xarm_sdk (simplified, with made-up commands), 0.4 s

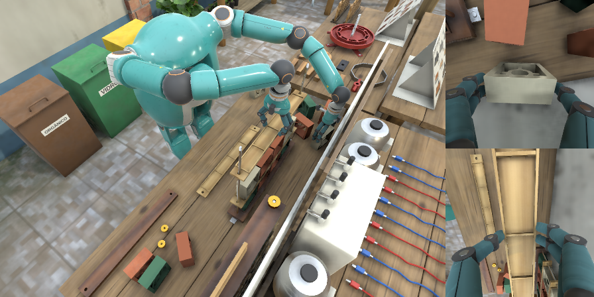R 492 50 346, 3 1 -100, 97 22 3, 48, tips 0 -33 145, 12 33 147, -12 32 147. L 558 401 89, 0 0 -100, 4 100 0, 110, tips 0 64 145, 12 -63 147, -12 -63 147. Base. Camera 839 -498 1049, -46 40 -80, 68 73 -3
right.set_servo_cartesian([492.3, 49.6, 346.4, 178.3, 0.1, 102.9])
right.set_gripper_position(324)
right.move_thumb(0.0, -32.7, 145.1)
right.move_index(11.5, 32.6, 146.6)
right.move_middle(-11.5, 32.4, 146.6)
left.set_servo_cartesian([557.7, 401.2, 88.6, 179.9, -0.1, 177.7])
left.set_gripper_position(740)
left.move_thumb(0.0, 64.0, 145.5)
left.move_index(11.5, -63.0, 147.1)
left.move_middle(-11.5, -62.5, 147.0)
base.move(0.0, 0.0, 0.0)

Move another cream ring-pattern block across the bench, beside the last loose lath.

right.set_servo_cartesian([491.7, 50.3, 267.2, 178.3, 0.1, 103.1])
right.set_gripper_position(225)
right.move_thumb(0.0, -10.7, 139.1)
right.move_index(11.5, 13.9, 142.6)
right.move_middle(-11.5, 13.7, 141.7)
left.set_servo_cartesian([557.5, 401.1, 88.3, 179.9, -0.1, 177.7])
left.set_gripper_position(743)
left.move_thumb(0.0, 64.0, 145.1)
left.move_index(11.5, -62.7, 146.9)
left.move_middle(-11.5, -62.5, 146.8)
base.move(0.1, -0.2, 0.0)
